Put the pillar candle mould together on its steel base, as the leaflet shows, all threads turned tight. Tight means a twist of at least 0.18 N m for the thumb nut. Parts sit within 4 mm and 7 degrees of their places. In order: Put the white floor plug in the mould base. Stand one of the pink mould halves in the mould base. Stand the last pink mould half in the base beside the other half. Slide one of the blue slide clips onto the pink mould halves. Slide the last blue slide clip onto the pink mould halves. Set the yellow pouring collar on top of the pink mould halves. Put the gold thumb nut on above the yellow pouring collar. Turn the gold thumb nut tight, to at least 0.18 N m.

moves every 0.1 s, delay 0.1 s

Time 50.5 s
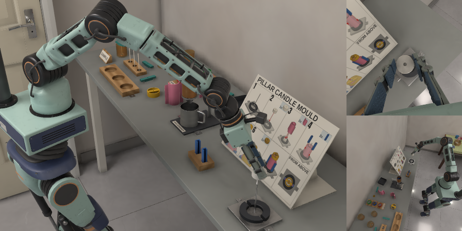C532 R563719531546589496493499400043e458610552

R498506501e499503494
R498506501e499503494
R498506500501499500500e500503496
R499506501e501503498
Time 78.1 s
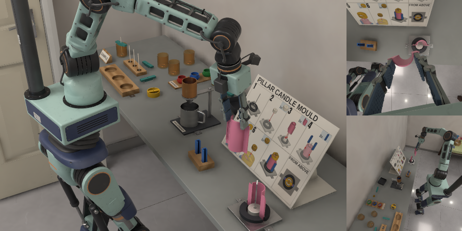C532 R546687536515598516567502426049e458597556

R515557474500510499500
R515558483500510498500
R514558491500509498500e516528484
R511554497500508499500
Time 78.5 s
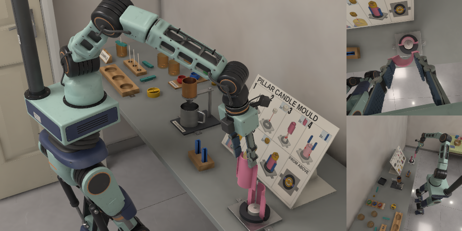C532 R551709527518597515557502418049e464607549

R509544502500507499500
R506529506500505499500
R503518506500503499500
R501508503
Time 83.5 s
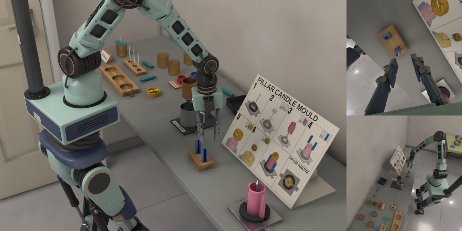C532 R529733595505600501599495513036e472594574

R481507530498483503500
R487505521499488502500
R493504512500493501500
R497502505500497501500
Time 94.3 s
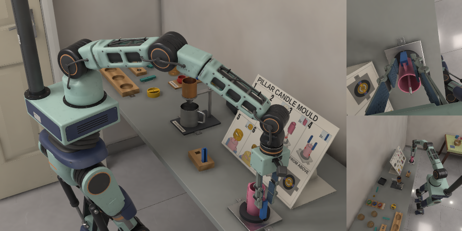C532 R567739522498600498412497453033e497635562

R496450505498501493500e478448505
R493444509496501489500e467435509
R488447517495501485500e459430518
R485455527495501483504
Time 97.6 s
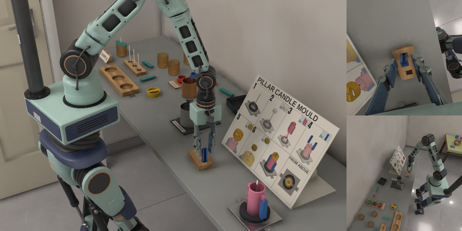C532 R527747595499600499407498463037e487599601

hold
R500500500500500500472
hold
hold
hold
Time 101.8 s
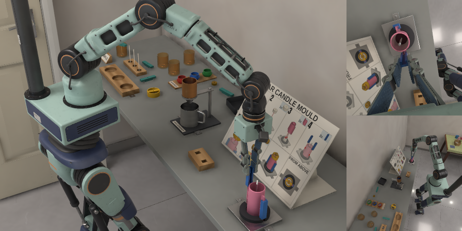C532 R558726540500600500411500454017e490611574

R500500500
hold
R500500500
R500505500
R500511500
R500517500
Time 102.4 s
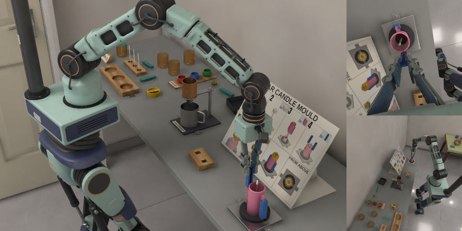C532 R558727540500600500411500454017e490611574

R500524500e505510494
R500528500
R499528499
R500529500
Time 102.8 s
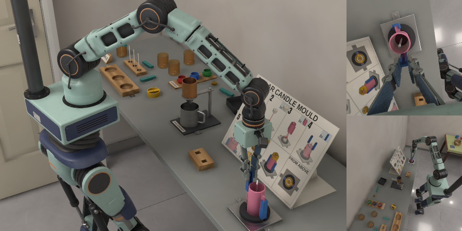C532 R558733540500600500411500454017e492615572

R500528500
R500527500
R500524500
R500520500
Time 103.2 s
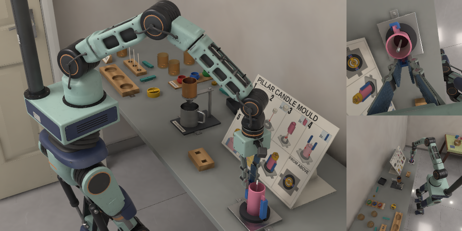C532 R558740540500600500411500454017e494618571

R499517500
R499513500
hold
hold
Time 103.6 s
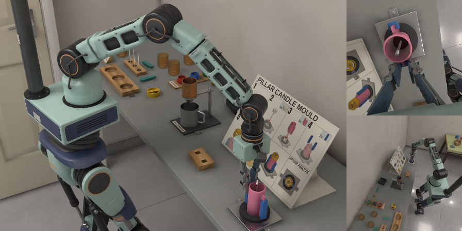C532 R558744540500600500411500454017e495620571

hold
R499510500
R499512500
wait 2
R499508500
R499505500500501500516
R499504500
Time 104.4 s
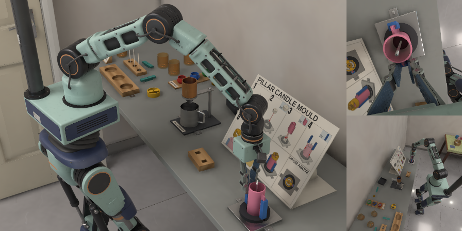C532 R558744540500600500411500454017e495620571

hold
hold
hold
hold
R500494500
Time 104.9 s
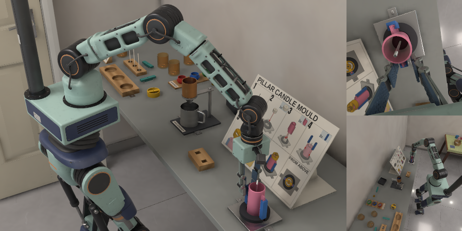C532 R558745540500600500411500454033e495620571

R500485500
R499473502500499500500
R498462506
R494453518500498500500
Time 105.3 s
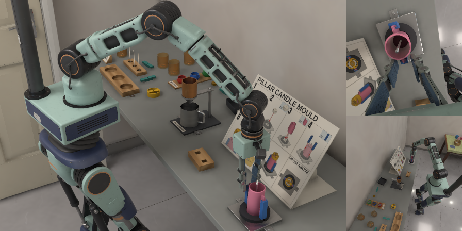C532 R557737541501600500411500454033e491613573

R490450530500496500500
R485453541501493499500
R481460548501491499500e468462521
R478466553502489498500
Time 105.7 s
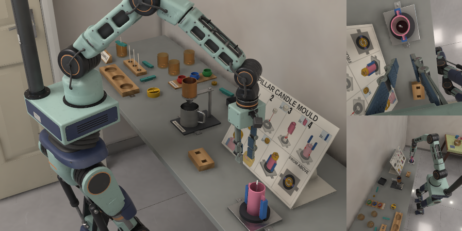C532 R554719552502600500414502449033e484600580

R476472555502488498500
R475477557502486498500
R474481558501485497540
R474485556501486497540
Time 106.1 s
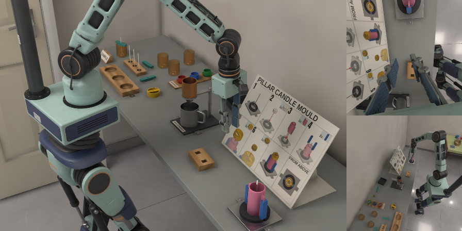C532 R544706575506600502425506435033e468586591

R473488555502486497540
R471491557502485497537
R471493556501486497500
R471494558501485497500
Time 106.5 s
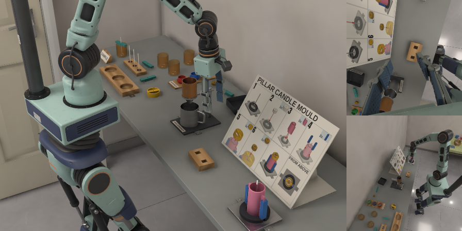C532 R533700599511599506441511420068e454578600

R471496556501486497500
R470499555501486496500
R470501556500486496500
R470503556500486496500
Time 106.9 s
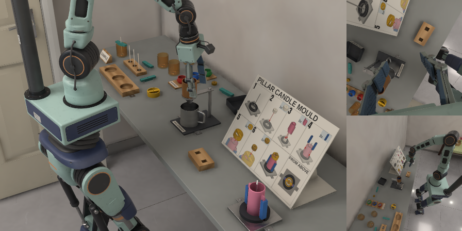C532 R519698627516598509463515408079e438574609

R470504556500485496500
R469506556500485495500
R470508555500486495500
R470511555500486496500
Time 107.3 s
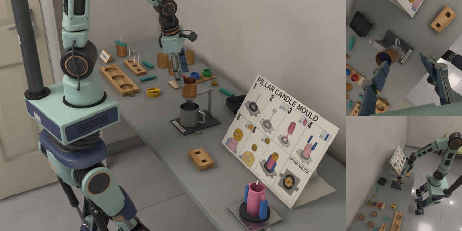C532 R506700652522597512485515402078e433573612

R471512554500487496500
R471514554500487495500
R471517554500486495500
R471520555500486495500
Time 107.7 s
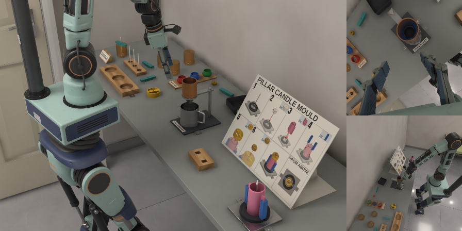C532 R493705676526595515506514401079e440575618

R472522554500486495500e526512535
R473525552499486495500
R474528551499487494500
R477533549499487494500
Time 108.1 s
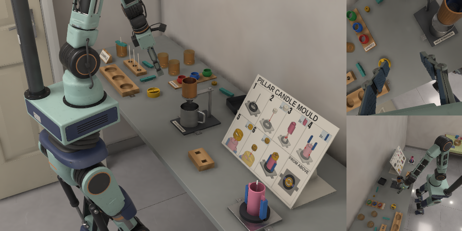C532 R481716699530594518527510404079e449581637

R479536548499486494500
R483541542498487494500e507533554
R487545537498488494500e506538552
R494544527499489494500e504536544
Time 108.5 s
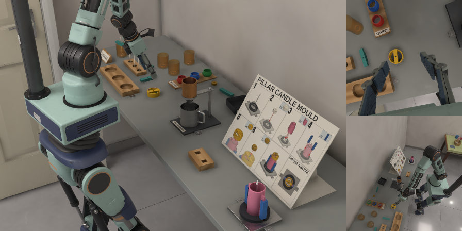C532 R473730716534592521544504410079e452591655

R499540518499491495500
R502528509500494497500
R503518504500496498500
R503508501
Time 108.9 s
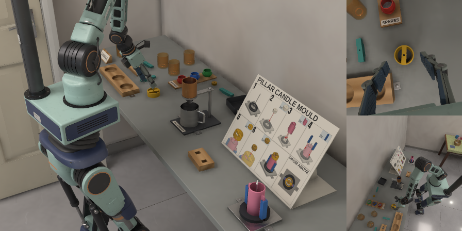C532 R471747725537590523556498417079e453605671

hold
hold
hold
R502505501
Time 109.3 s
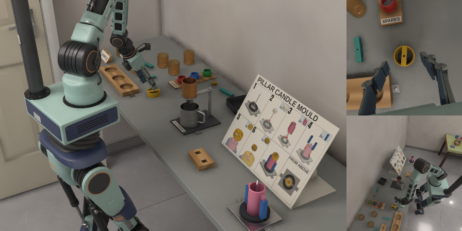C532 R472750725538589524558498418079e454607672

R504511502501501501500
R507517504501502501500
R509521506500502501500
R507517505
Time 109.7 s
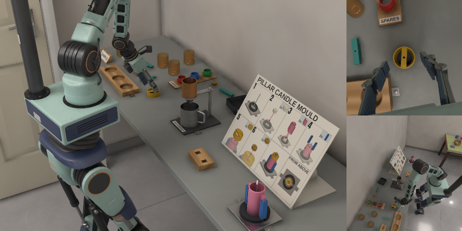C532 R473754726537590524556499417078e456610674

R505512503
R503506502501500500500
R501504501
hold
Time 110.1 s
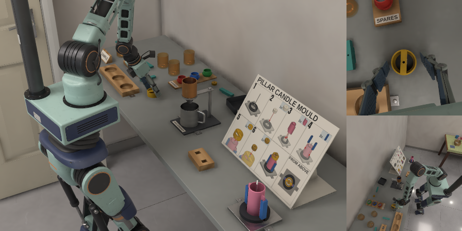C532 R476760728537590524556499417079e458616677

hold
hold
hold
R500500500500500500475
hold
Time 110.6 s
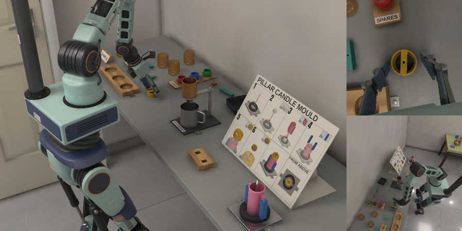C532 R476760728537590524556499417079e458616677

hold
hold
R500500500500500500494
hold
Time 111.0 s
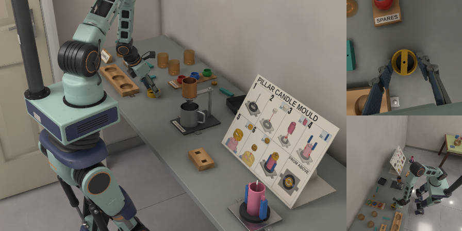C532 R476760728537590524556499417057e458616677

hold
hold
R500493500
R500484499
R498472493
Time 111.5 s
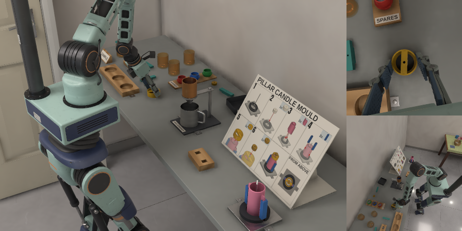C532 R476759728537590524556499417057e458615677

R496462485499501501500
R495456470498503502500
R496458454497505503500
R500466443496507504500
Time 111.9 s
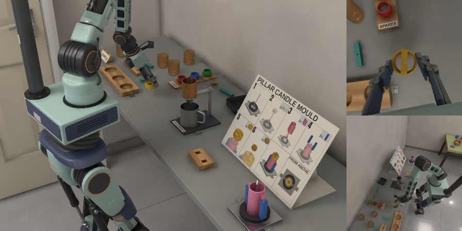C532 R474744722536590523554500416057e455601666

R504475437494509504500
R508483437493511505500
R512487435492513505500
R515490436492514505500
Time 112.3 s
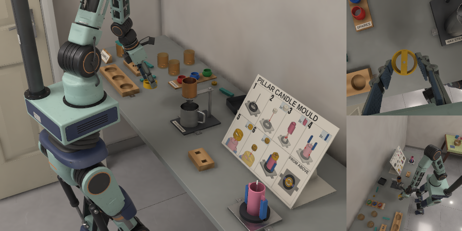C532 R475732696533594513543497410057e451587648

R518492437493513504500
R521493438493513503500
R523494438493514503500
R525495439493514502500
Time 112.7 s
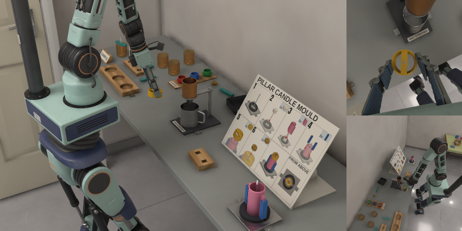C532 R482727669527596498526491404057e451581634

R528495439493514501500
R529495441494513501500
R530495442495513500500e507499480
R531495443495513499500
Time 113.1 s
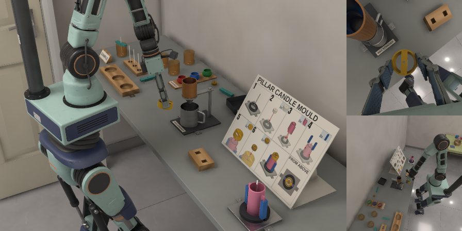C532 R493725643522596485506483402057e452578624

R533495443495512498500
R534495445496512497500
R536495445497512496500
R537495445497512496500
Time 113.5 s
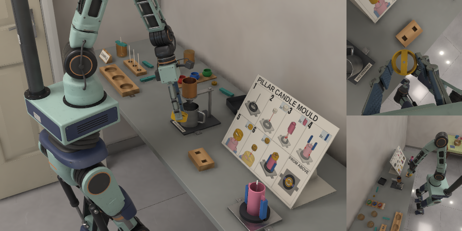C532 R507723618520595476488478403057e456579617

R539495445498512496500
R539495445499512495500e517507483
R539495446499512494500e517507481
R540495447500512494500e517509482
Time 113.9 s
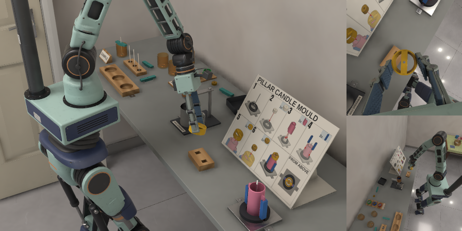C532 R522722594520593470469477408057e462581610

R541494447501511494500e518510481
R541494448501511493500e517511479
R542494447501511493500
R541495448502511493500
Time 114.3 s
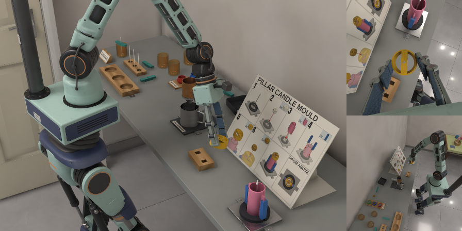C532 R539719570522592467452481414057e470585600

R540496448503510492500
R538498448503510492500
R535500449503510493500
R526507458503508494500
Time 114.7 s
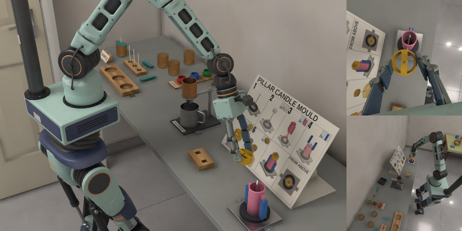C532 R557718544525591468435491424057e478595585

R516513467502506494500e510517477
R506515480501505495500
R500513493501503497500
R498508500
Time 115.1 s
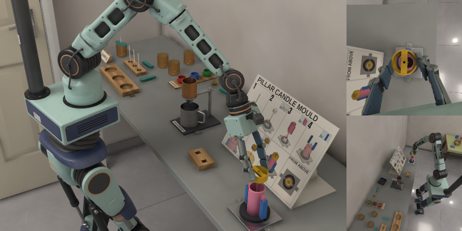C532 R562723532528590468429497430057e481600578

hold
hold
hold
R500501501
R500503501500501499500
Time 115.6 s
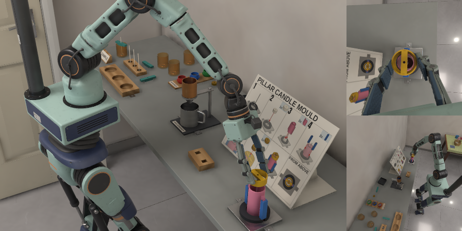C532 R562725532529590468428498430057e482600578

R500505501
R501506501500500499500
R500506500
R500506500
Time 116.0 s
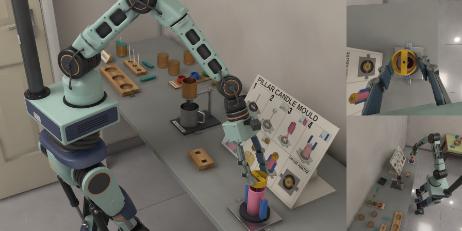C532 R562727532530590468428499431057e483601579

R500506500
R500506500
R500505500
R500505500
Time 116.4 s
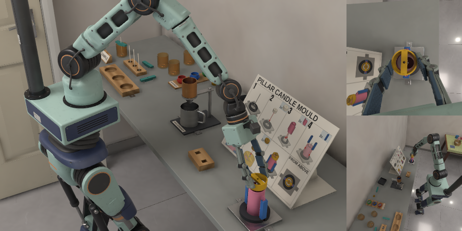C532 R562730532530590468428499431057e485603579

R500506500
R500506500
R500505500
R500505500
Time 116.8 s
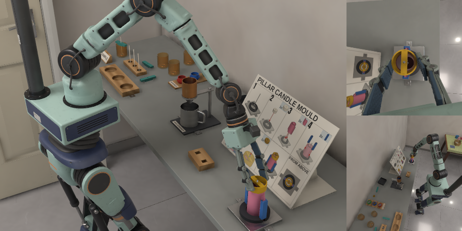C532 R562732532530590468428499431057e486604579

R500506500
hold
hold
R500502501500500500515
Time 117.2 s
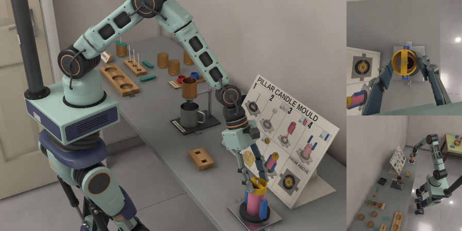C532 R562733532530590468428499431057e487605579

hold
hold
hold
hold
hold
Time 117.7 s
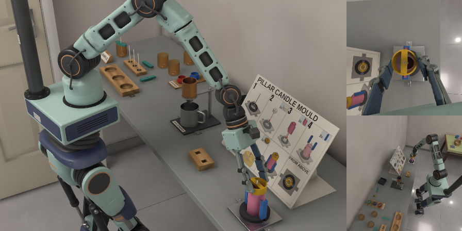C532 R562734532530590468428499431062e487605580

R500501499
hold
hold
hold
R500493500
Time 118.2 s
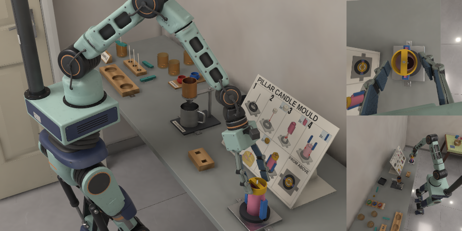C532 R562734532530590468428499431072e487605580

R500485502
R499475509
R498468520500499501500
R497466537500496502500
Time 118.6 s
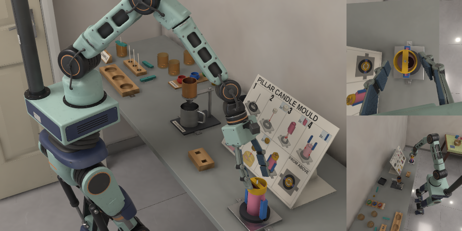C532 R562726535530590468428499431072e482599582

R496469551500493504500
R495476559500490505500e482481518
R494483560501487506500
R494487561501484507500
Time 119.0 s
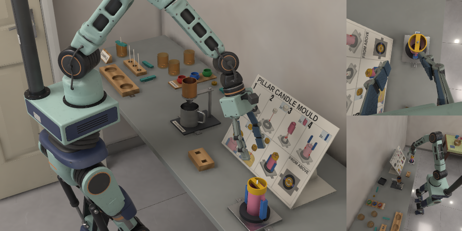C532 R560715553529591470435496424072e476591589

R494490560501483508500
R494493562501481508500
R494495561502480507472
R493497559502480507500
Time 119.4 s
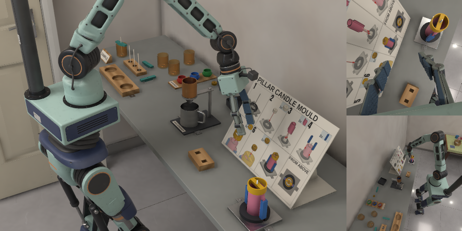C532 R558710580526594478457491410072e472587594

R494498559503480506500
R494499561503479506500
R494500559503480505500e506503502
R494502560503480504500e509505502
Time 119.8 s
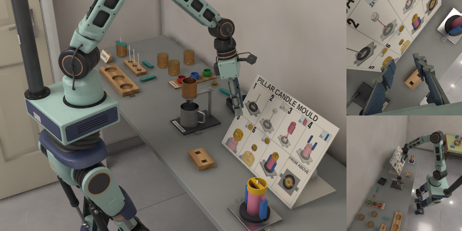C532 R555709605522597489486492401044e472587598

R494503559503480504500
R493503559503479503500
R493504560504479503500
R493505560504479502500
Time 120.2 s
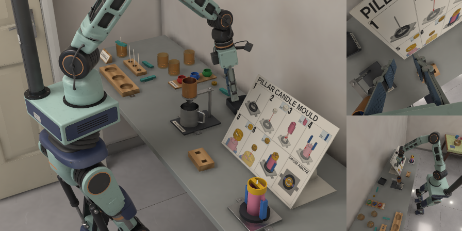C532 R553710635518598500521496402044e477590601

R494506560504479502500
R494507559504480501500
R494508559505480501500e520518508
R493509559505479500500e521520509
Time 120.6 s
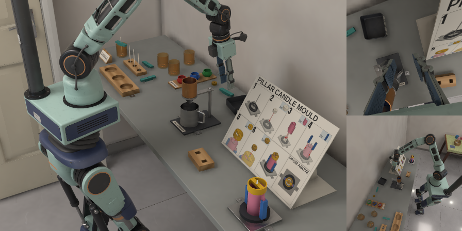C532 R550713661514599510550502413044e485597606

R494510559505479499500
R494511560506480499500
R494513558506480498500
R494514558506480497500
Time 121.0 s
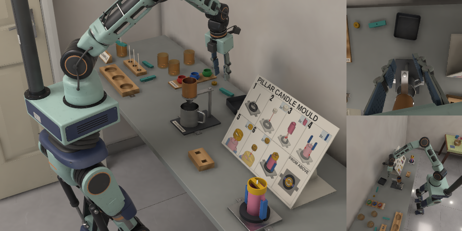C532 R548717683510598519571507430044e492604611

R494515557506480497500
R495517558507480497500
R497519556507481496500e518536521
R497522556507481496500
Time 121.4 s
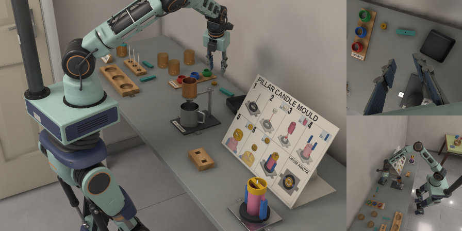C532 R545725711505595531591509459044e502621623

R498525553507481495500
R500530550508481494500
R502534546508482494500
R505535534507484494500
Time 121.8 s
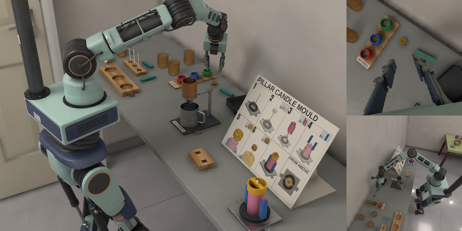C532 R545735731501592540599505484044e507635632

R507534522506487495500
R507526511505492496500
R505517503503495497500
R503507500
